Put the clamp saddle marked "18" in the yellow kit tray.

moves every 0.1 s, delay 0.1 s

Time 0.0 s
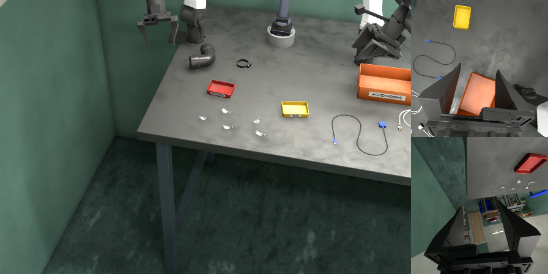C542 R461759635515578440599486508075 L607750619448585497503506600075

hold
R506500496500499501500
R514501491501497501500
R527502482502494503500
R540503474503491504496
R550504467504489505500
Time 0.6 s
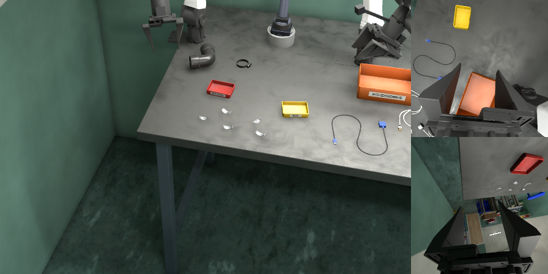C542 R468760631518580443598488514075 L607750619448585497503506600075

R555503462504489505490
R556501459503489505500
R557501458503488505494
R558503457503488505500
R558505456503487506495
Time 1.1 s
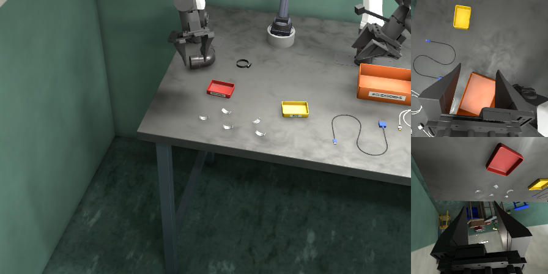C542 R491762616522586453595493531059 L607750619448585497503506600075

R559507456503487506500
R560508457503487505496
R560511459503488505500
R559515461504488505500
R556519464505488505500
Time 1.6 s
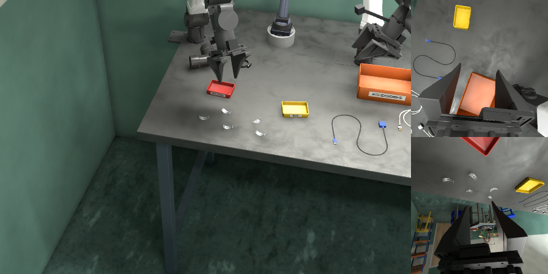C542 R515765597523589461588498548050 L607750619448585497503506600075

R552522467505488505500
R545525472505489505500
R536527478504491504500
R525526484503494503500
R516525490
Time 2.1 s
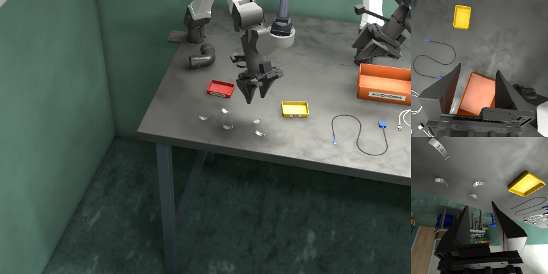C542 R532773585523592469580500560050 L607750619448585497503506600075

R509519494
hold
hold
hold
R499510496501499500500
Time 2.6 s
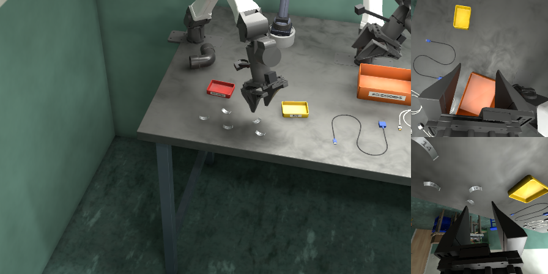C542 R533778585523593471580499560050 L607750619448585497503506600075

R495518497503499500500
R495526498504499500500
R495529497504499500500
R495530498504500500500
R495529499
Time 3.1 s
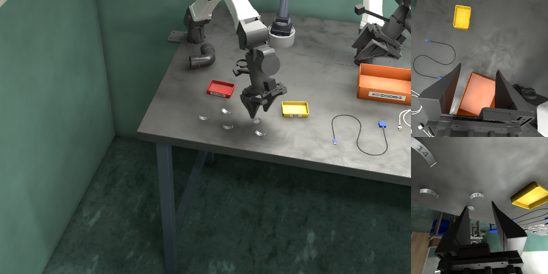C542 R532785584523594475579497561050 L607750619448585497504506600075

R497525501
R498521502
hold
hold
R499510501
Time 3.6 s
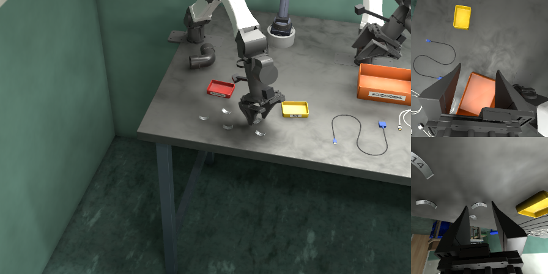C542 R532789584523594476580496561050 L607750619448585497503506600075

R499510501502499500460
R499510501501499500460
R498510501501500501463
R498510501
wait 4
R499499500
R500487500
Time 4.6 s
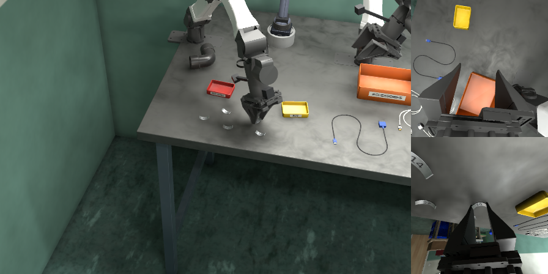C542 R532789584523594476579496561029 L607750619448585497503506600075

R505470503501505501500
R514458506499511501500
R530458515498515501500
R545463523497517501500
R554472525496516501500
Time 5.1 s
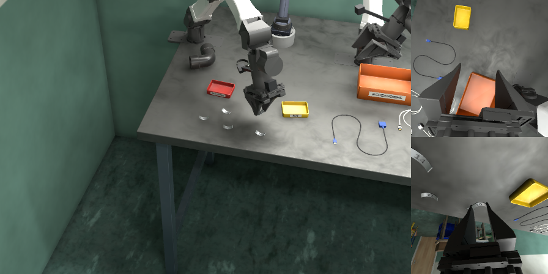C542 R537780588518595476586496551029 L607750619448585497503506600075

R555481523496516500500
R548491518496514500500
R540502514498512500500
R529514510500508501500
R519520508501505502500
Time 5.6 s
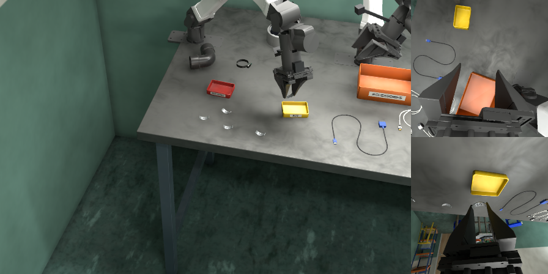C542 R558774595513594467595498533029 L607750619448585497503506600075

R510518505
hold
hold
hold
R500512499501500500500
R499520498
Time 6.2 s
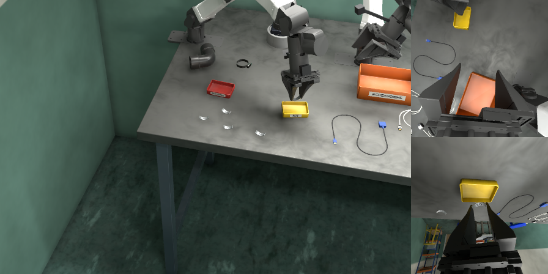C542 R561778596511594468595499530029 L607750619448585497503506600075

R499527499
R498530500502499501500
R498529500
R497527499
R497522499
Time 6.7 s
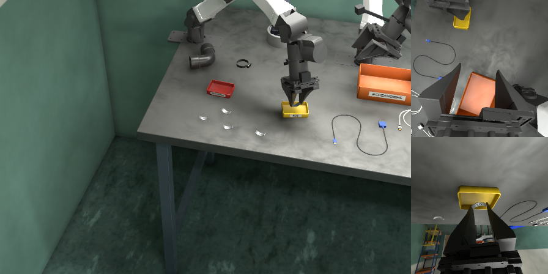C542 R561786596512594469595498531029 L607750619448585497503506600075

R498518500
R498514500502500500500
hold
hold
R498510500501500501513
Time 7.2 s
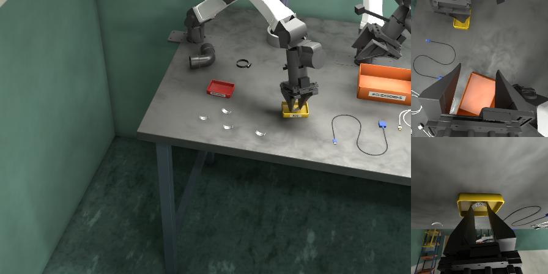C542 R561788596512594469595498530029 L607750619448585497503506600075

hold
hold
hold
R497510501
R497502501
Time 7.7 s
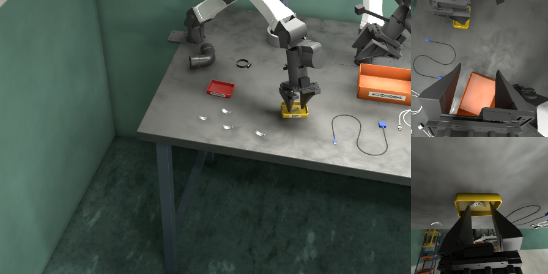C542 R561788595512594468595498531042 L607750619448585497503506600075

R497492501
R496477503
R495463504501500500517
R489452509500500500500
R484445517499500499521
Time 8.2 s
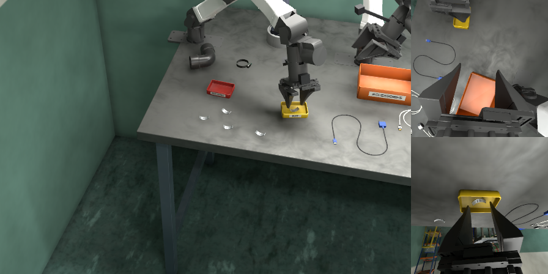C542 R560783597510595471595499530059 L607750619448585497503506600075

R480444523
R479450527
R478465528
R480479525
R486490519
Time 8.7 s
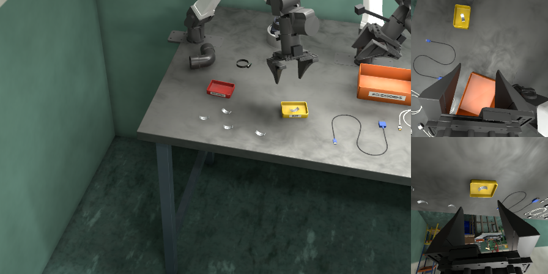C542 R553764606512594469595498531073 L607750619448585497503506600075

hold
hold
hold
hold
hold
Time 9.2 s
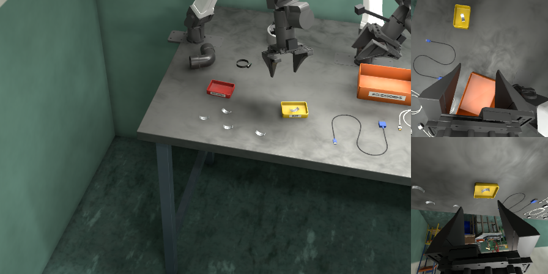C542 R551764609512595470595498531073 L607750619448585497503506600075

hold
hold
hold
hold
hold
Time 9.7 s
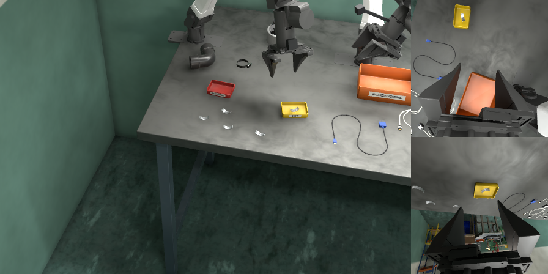C542 R551764609512595470595498531073 L607750619448585497503506600075

done
